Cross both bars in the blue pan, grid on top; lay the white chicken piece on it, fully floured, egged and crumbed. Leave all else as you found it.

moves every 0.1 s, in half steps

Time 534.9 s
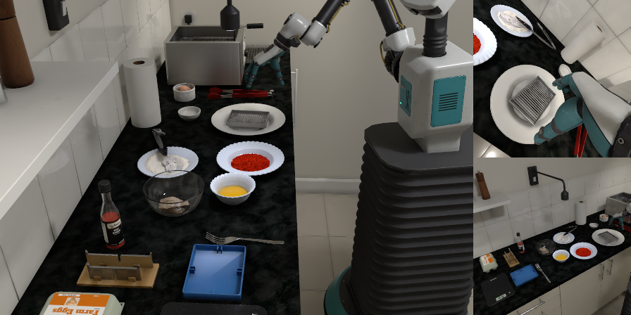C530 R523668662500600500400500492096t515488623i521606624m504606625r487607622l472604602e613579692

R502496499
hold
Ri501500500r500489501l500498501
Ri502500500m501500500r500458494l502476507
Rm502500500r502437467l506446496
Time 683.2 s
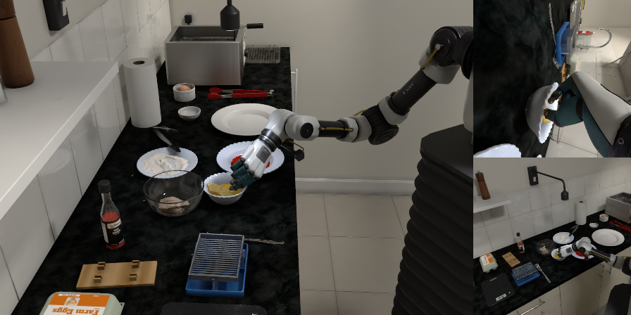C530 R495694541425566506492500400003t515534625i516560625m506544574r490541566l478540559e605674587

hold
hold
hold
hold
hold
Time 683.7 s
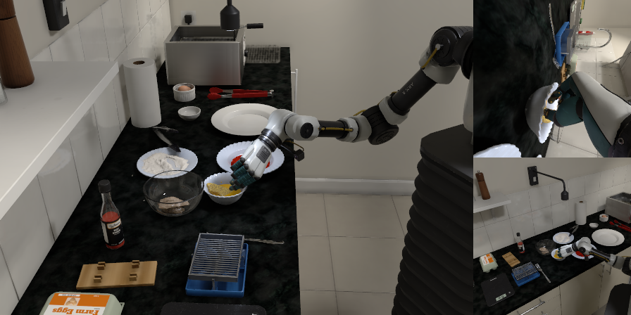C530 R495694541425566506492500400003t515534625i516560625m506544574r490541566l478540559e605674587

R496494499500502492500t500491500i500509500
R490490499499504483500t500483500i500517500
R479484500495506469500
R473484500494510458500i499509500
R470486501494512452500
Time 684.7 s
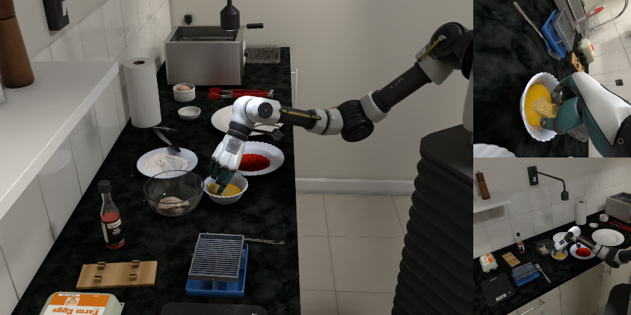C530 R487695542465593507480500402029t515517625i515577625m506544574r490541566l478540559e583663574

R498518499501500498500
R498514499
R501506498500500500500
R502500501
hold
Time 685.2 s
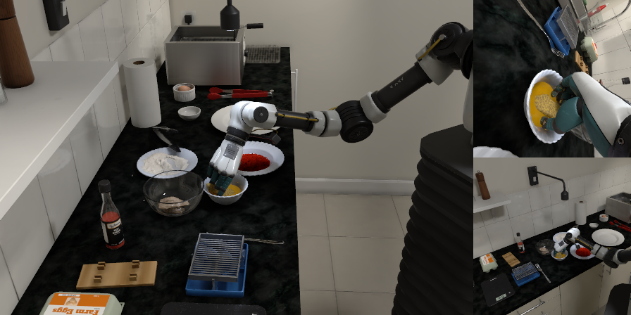C530 R486699542466594507480500402029t515517625i515577625m506544574r490541566l478540559e582663573

hold
R502496499
hold
R502494499
hold
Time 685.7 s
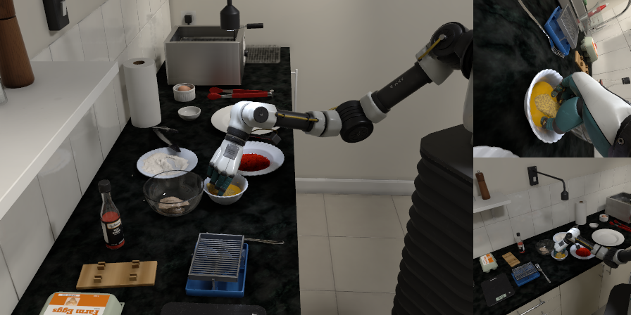C530 R486699542466594507480500402029t515517625i515577625m506544574r490541566l478540559e582663573

hold
hold
hold
hold
hold
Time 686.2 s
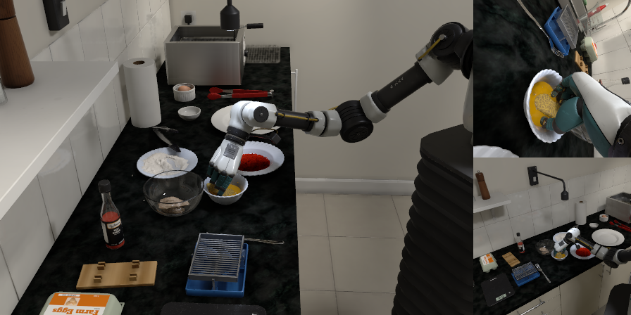C530 R486699542466594507480500402029t515517625i515577625m506544574r490541566l478540559e582663573

hold
hold
hold
hold
hold
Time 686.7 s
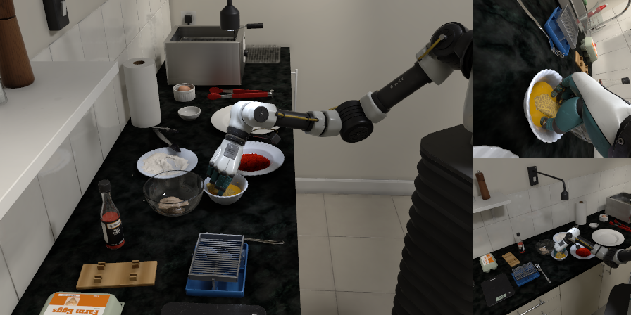C530 R486699542466594507480500402029t515517625i515577625m506544574r490541566l478540559e582663573

hold
hold
hold
hold
hold
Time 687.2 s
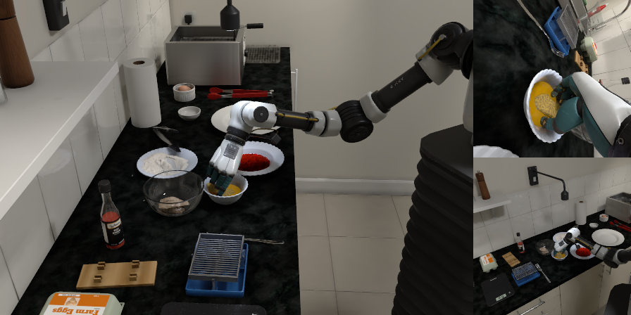C530 R486699542466594507480500402029t515517625i515577625m506544574r490541566l478540559e582663573

hold
hold
R504500499t500513500i500488500
R504502499500498500500
R504504499498496499500t500513500i501487500
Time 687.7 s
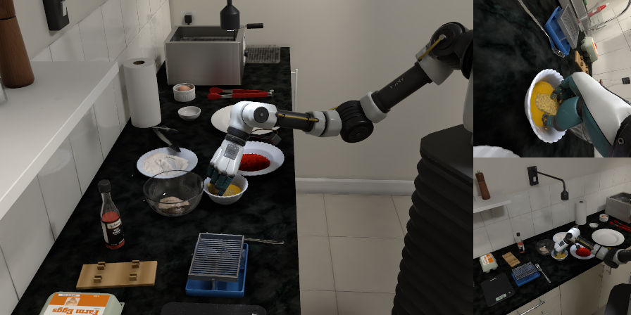C530 R486699542466594507480500402017t515525625i515570626m506544574r490541566l478540559e582663573

R504502499500494500500t500504499i501495499
R504502501500494500500t501508498i501491498m500500497r500500497l501500498
R504502499t501509498i501490498
R504502499500496500500m500500497r500500497l501500497
Rm500500497r500500497
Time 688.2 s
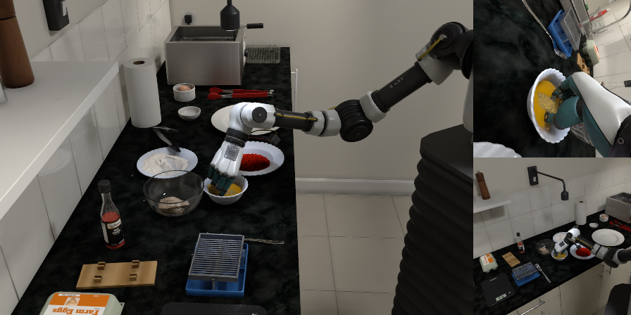C530 R486700542466594505484500401011t515529625i515565626m506544571r490540563l479540557e582663573

R504500499m500500497l500500498
Rm500500497r500501497l500501498
Rm500500497
Rt501508498l500501499
hold
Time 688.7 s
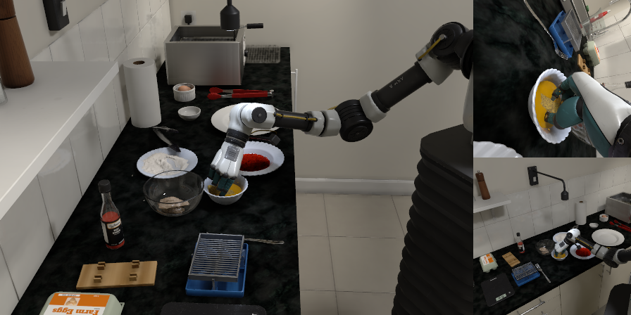C530 R486701542466594505485500401010t515529625i515565626m507544567r490541560l479541554e582663573

hold
hold
hold
hold
hold
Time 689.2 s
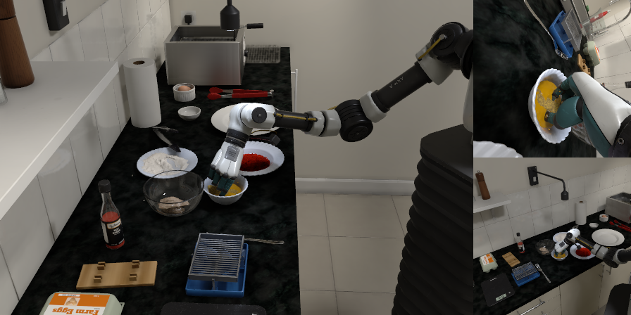C530 R487701542466594505485500401009t515530624i515565626m507544566r490541559l478541554e582663573

hold
hold
hold
R502486499
R504474499501500498500
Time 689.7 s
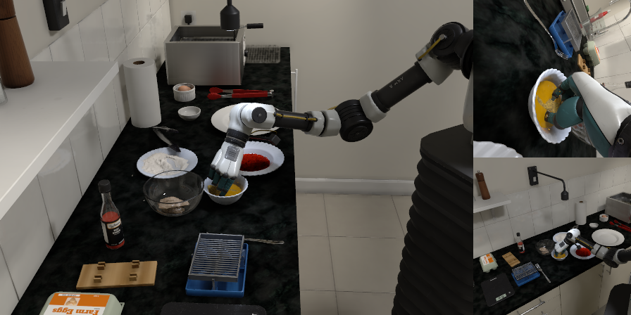C530 R487700542466594505485500401009t515530624i515565626m507544566r490541559l478541554e582663573

R504464499
R505460497499500496500i501493498
R503450497498502493500
R501442498498506491500
R500436500499508489500
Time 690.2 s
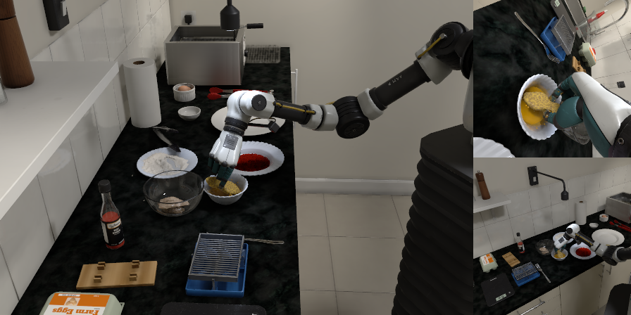C530 R487691542471596505484500401009t515530624i515564625m507544566r490541559l478541554e579660574

R501434498498508487500
R502442499498506487500
R502454499499506489500
R502472499
hold
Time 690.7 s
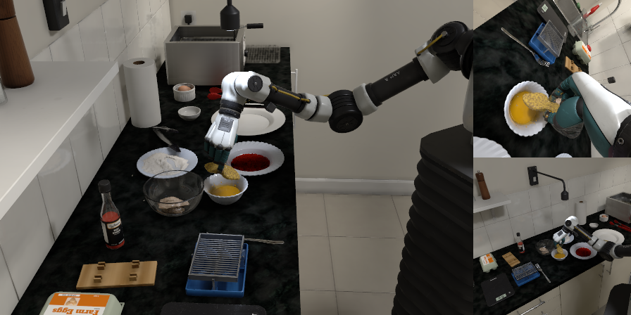C530 R487679542480598505478500402008t515530624i515564625m507544566r490541559l478541554e574654572

hold
hold
hold
hold
hold
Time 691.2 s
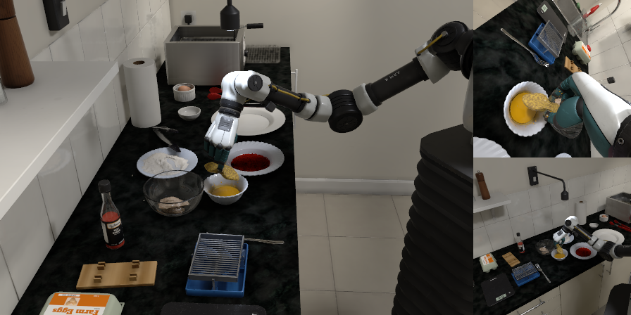C530 R487679542480598505478500402008t515530624i515564625m507544566r490541559l478541554e574654572

hold
hold
hold
hold
hold
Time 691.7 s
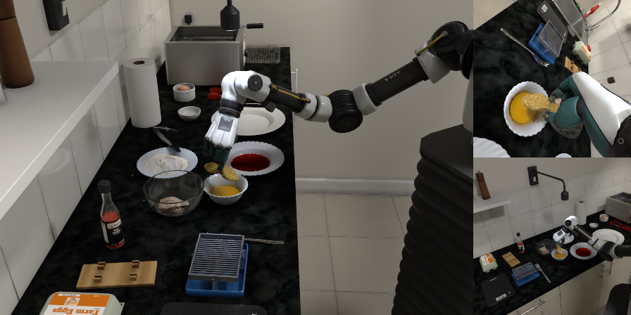C530 R487679542480598505478500402008t515531624i515564625m507544566r490541559l478541554e574654572

R508490509498510499500
R513482519496522499500
R519476529496534499500
R523474534494540498500
R524476532494544498500
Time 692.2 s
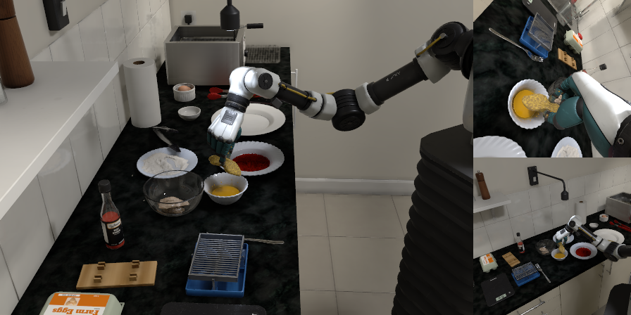C530 R490676547482598506459498409008t515531624i515564625m507544566r490541559l478541554e579657580

R522478532494546498500
R520482529494548498500
R519484529494550498500
R517488526494550498500
R516490524494550498500t499498501i499501501m500500508r500499507l501498506
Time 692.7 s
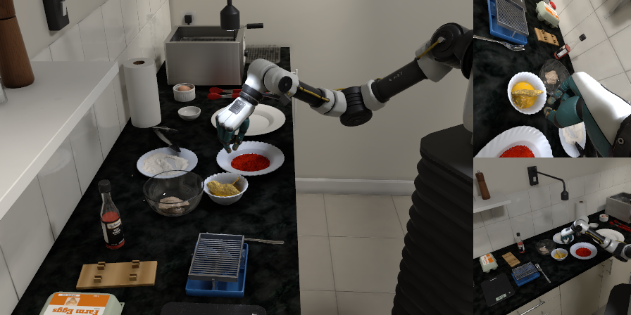C530 R494672555486599508425495434000t516536623i516558624m507544566r490541559l478541554e586659590

R512494516496534499500i500502501m500500507r500499506l501498505
Rt499497501i499503501m500500506l500499504
Rt500501500i500499500r500500501l500500501
Rt500500501i500501500r500500501l500500501
R502496499500500500500t500503500i500498500
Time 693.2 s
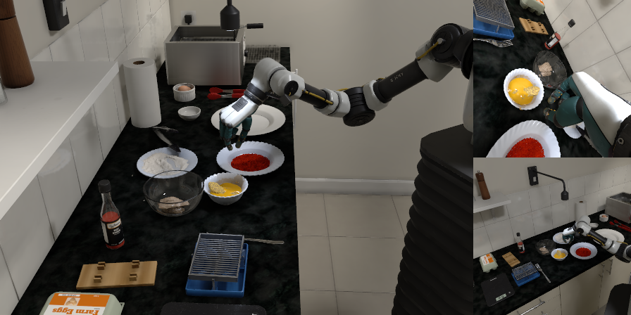C530 R496672557488599508416494446002t515534624i516560625m507543574r490540566l479539559e588660592

R502496499t501505499i501496499m500500497r500500497l500501498
Rt500499500i500500501m499500500r499500500l501500500
Ri500501501r500500501l500500501
Rm500500502
hold
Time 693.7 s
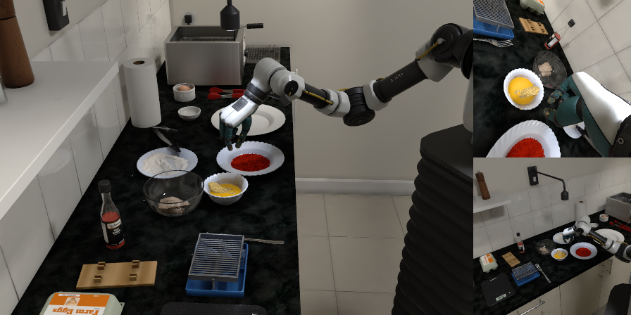C530 R496672557488599508416494446002t515534624i516560626m506543574r490540566l478539560e588660592

hold
hold
hold
hold
hold
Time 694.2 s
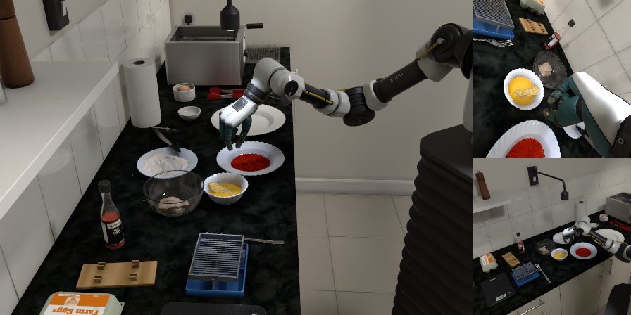C530 R496672557488599508416494446002t515534624i516560626m506543575r490540566l478539560e588660592

hold
hold
hold
hold
hold
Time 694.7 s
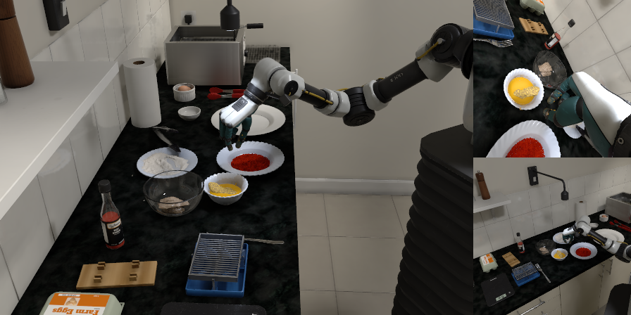C530 R496672557488599508416494446002t515534624i516560626m506543575r490540566l478539560e588660592

hold
hold
hold
hold
hold
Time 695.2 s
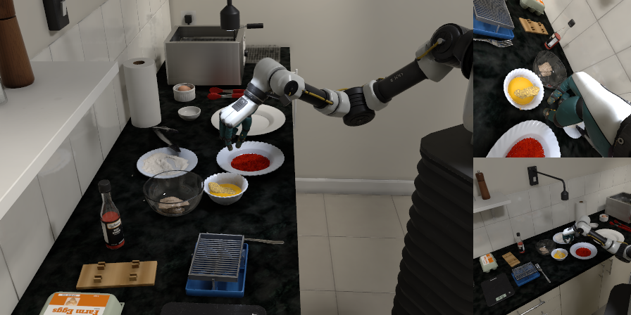C530 R496672557488599508416494446002t515534624i516560626m506543575r490540566l478539560e588660592

hold
hold
hold
hold
hold
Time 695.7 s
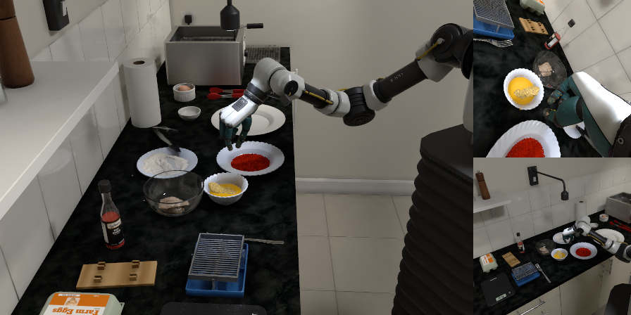C530 R496672557488599508416494446002t515534624i516560626m506543575r490540566l478539560e588660592

hold
hold
hold
hold
hold
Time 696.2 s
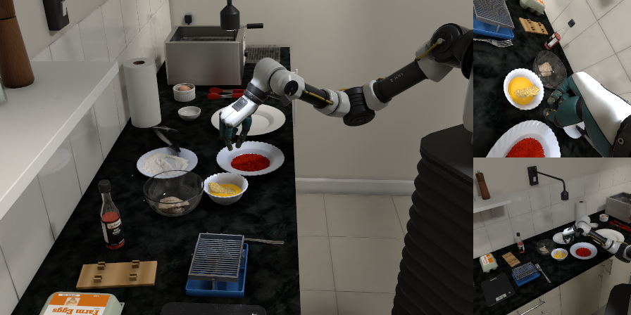C530 R496672557488599508416494446002t515534624i516560626m506543575r490540566l478539560e588660592

hold
hold
hold
hold
hold
